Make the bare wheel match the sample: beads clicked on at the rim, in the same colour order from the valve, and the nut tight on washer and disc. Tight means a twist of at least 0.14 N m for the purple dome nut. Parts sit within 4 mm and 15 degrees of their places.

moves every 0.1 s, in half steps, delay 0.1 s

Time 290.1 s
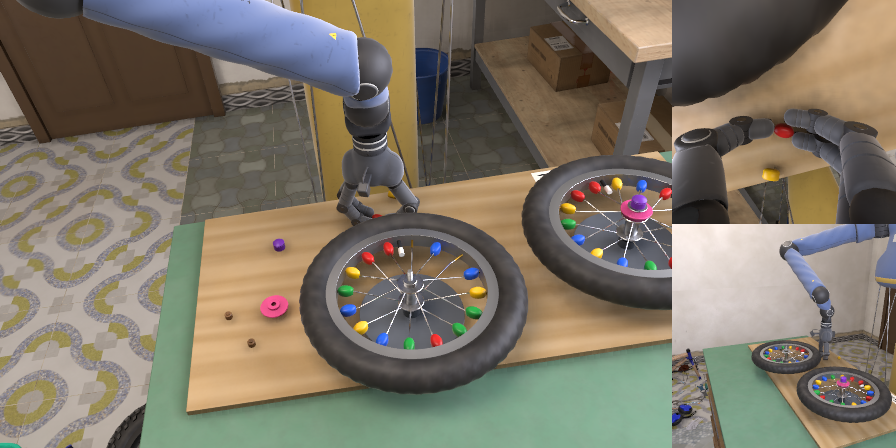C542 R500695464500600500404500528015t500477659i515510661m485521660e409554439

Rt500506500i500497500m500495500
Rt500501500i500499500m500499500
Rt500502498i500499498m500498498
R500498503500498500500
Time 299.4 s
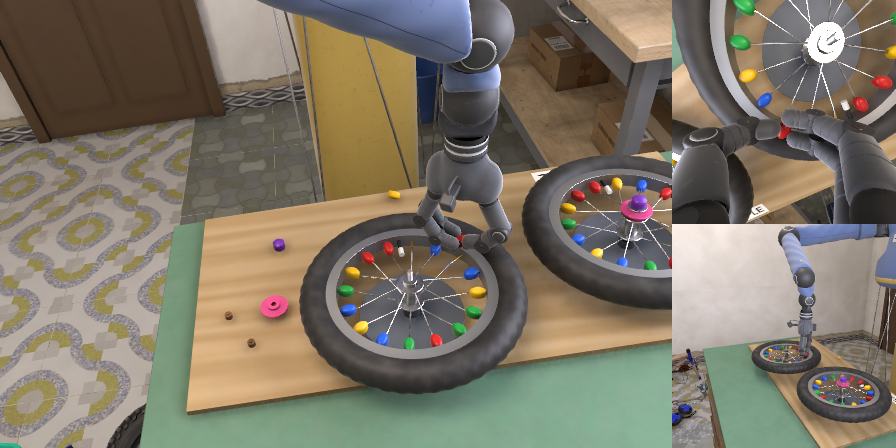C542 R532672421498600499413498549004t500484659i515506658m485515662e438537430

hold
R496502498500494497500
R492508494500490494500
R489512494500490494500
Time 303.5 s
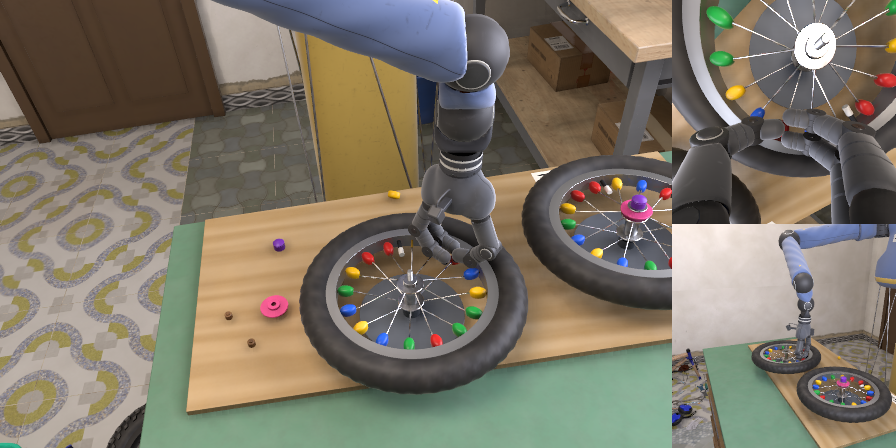C542 R529677419495600497419498559000t500490659i515507660m485507660e437542431

R500520503t500503498i500496498m500496499
R500520503
R501518501i500497499
hold
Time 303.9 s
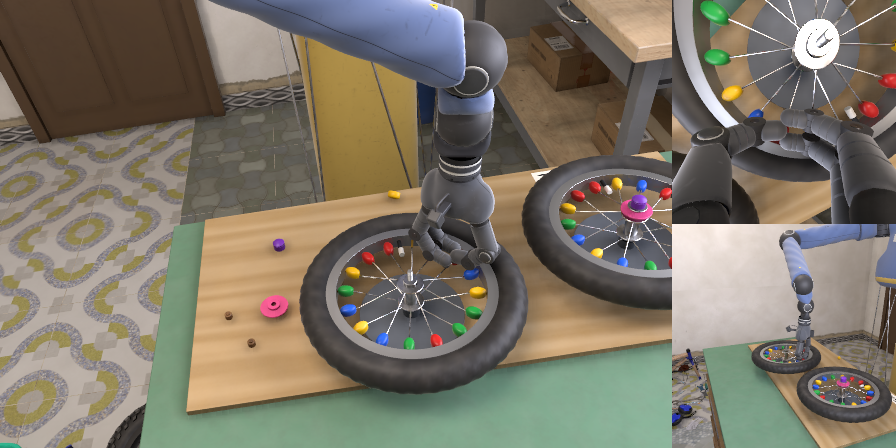C542 R529679419496600497419498559000t500492656i515505659m485506657e438542431

hold
R501498501t500500501i500500499m500499502
R500478508500500500500t500493502i500508500m500507503
R493464531500494497500t500485503i500516501m500514502
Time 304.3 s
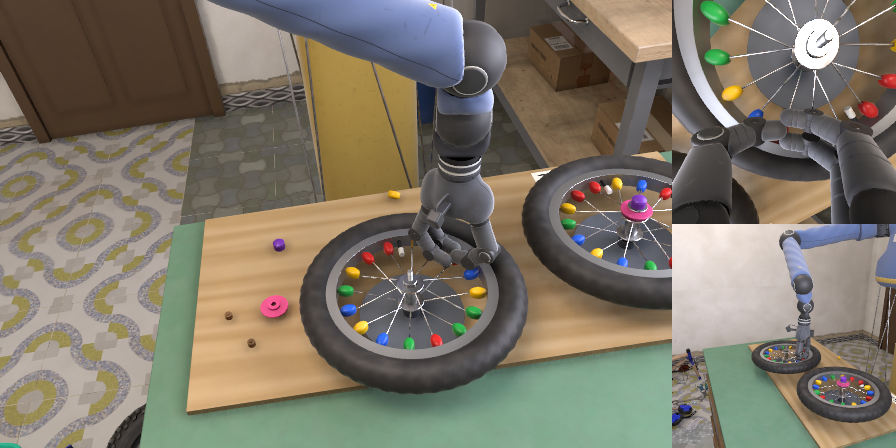C542 R529678419496600497419498559000t500491656i515505659m485506658e438542431

R482456560505488493500t500483503i500519502m500518502
R471462587509482492500
R466472599512478489500t500494500i500507500e429494511
R466484605513476488500m500503500e431500514
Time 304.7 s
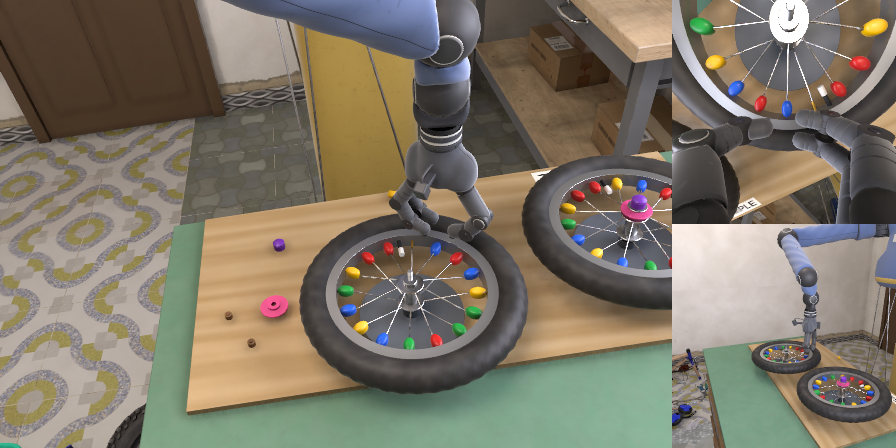C542 R525671432501600501414500551026t500475659i515524661m485523660e428539431

R466496605515476489500e433506516
R467516603516476491500
R469534602516476491500
R469546599514478492500t500501500
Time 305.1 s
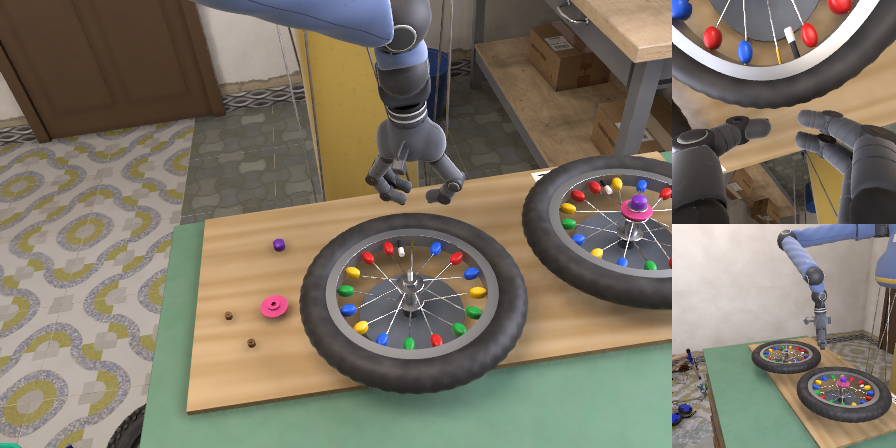C542 R517672454507599511406503535029t500473659i515525660m485525660e415540434

R469550594514480492500
R474546584513482493500
R477540573512484495500e477534516
R482530557510488496500e484524512
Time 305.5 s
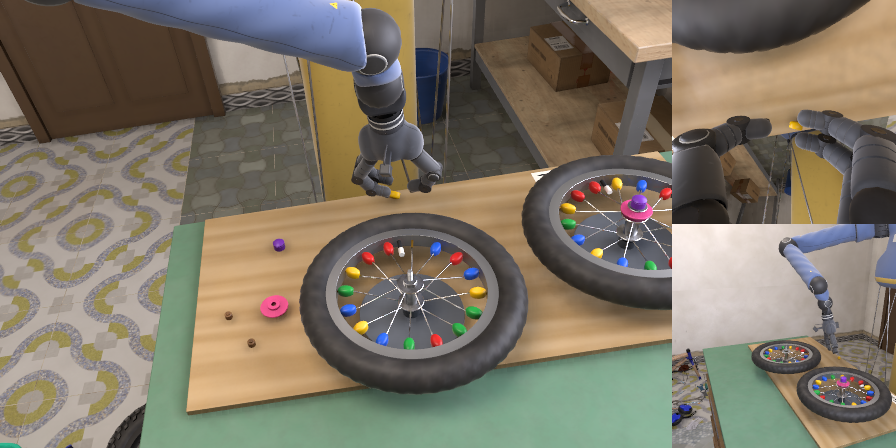C542 R511682473510597521402505521029t500474659i515525660m485525660e407550438

R487522542507490496500e487516509
R495512524e490512507
hold
hold
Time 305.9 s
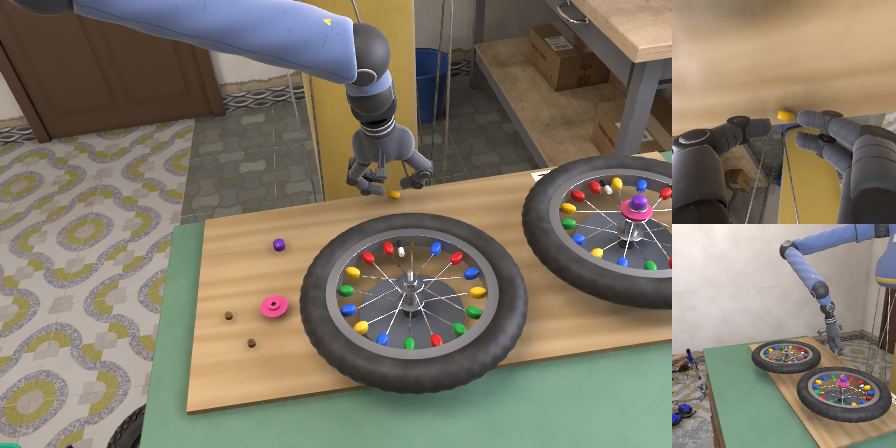C542 R509687480511596526402507516029t500474659i515525660m485525660e405553440

hold
R501506504500504500500
R501516504500506500500
R501520504500506500500
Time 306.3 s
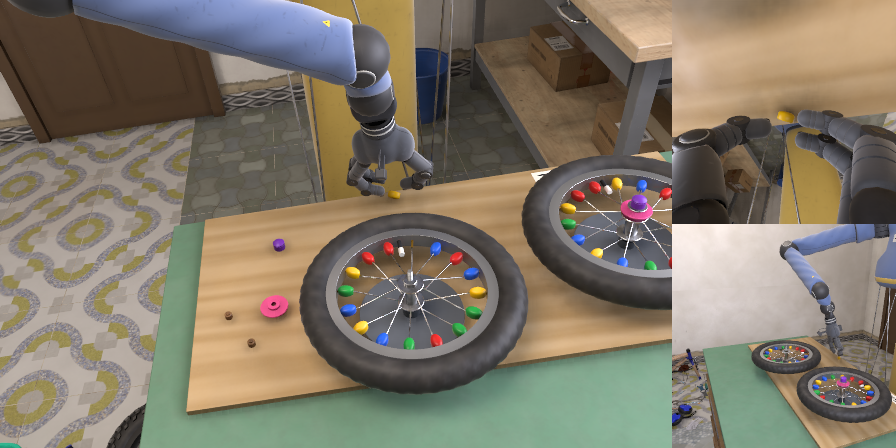C542 R509688480511596526402506518029t500474659i515525660m485525660e405554440

R501518501
R501516501500502500500
R501514501
R501512504
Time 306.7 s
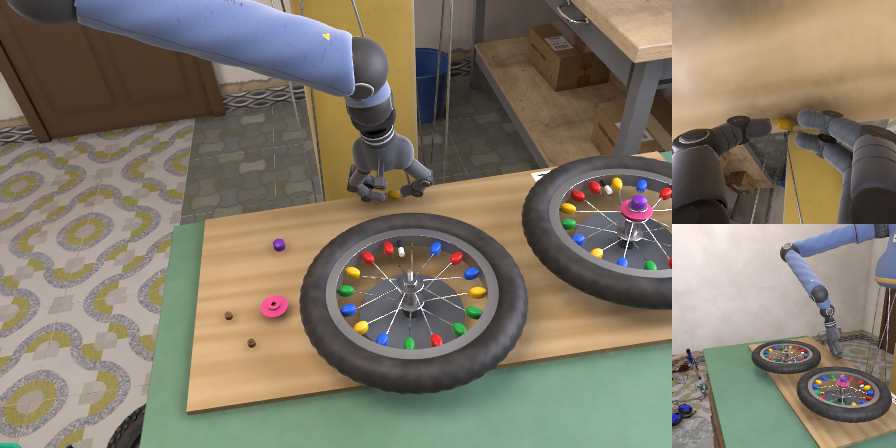C542 R509692480512596526402506520029t500474659i515525660m485525660e405557441

R500510503
R501506501
hold
hold
